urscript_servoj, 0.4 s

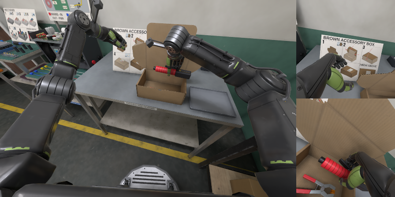R joints 91 22 -73 89 49 -100 75, 591 -94 149, 8 -3 -100, 95 -31 8, 40, tips 15 18 124, 21 75 125, 3 73 125, -13 70 121, -27 69 109. L joints 82 22 -30 49 64 -72 34, 719 178 231, 10 -70 -71, -99 -14 0, 60, tips 15 -9 124, 21 -84 126, 4 -84 125, -12 -85 122, -27 -87 109. Torso joints 279. Base. Camera 103 4 447, 67 3 -74, 5 -100 0
servoj([1.5940, 0.3857, -1.2795, 1.5491, 0.8473, -1.7398, 1.3047]) # right
rq_move(148) # right
set_thumb([0.015, 0.018, 0.124]) # right
set_index([0.021, 0.075, 0.125]) # right
set_middle([0.003, 0.073, 0.125]) # right
set_ring([-0.013, 0.070, 0.121]) # right
set_little([-0.027, 0.069, 0.109]) # right
servoj([1.4355, 0.3797, -0.5185, 0.8531, 1.1089, -1.2651, 0.5999]) # left
rq_move(96) # left
set_thumb([0.015, -0.009, 0.124]) # left
set_index([0.021, -0.084, 0.126]) # left
set_middle([0.004, -0.084, 0.125]) # left
set_ring([-0.012, -0.085, 0.122]) # left
set_little([-0.027, -0.087, 0.109]) # left
set_torso([0.279])
set_base([0.000, 0.000, 0.0000])

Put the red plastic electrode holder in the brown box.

servoj([1.5977, 0.2911, -1.3493, 1.5171, 0.7413, -1.6987, 1.3757]) # right
rq_move(187) # right
set_thumb([0.015, 0.051, 0.114]) # right
set_index([0.020, 0.055, 0.120]) # right
set_middle([0.004, 0.061, 0.122]) # right
set_ring([-0.012, 0.064, 0.120]) # right
servoj([1.4434, 0.3782, -0.5189, 0.8482, 1.1088, -1.2693, 0.6004]) # left
set_thumb([0.015, -0.010, 0.124]) # left
set_middle([0.004, -0.085, 0.125]) # left
set_torso([0.275])
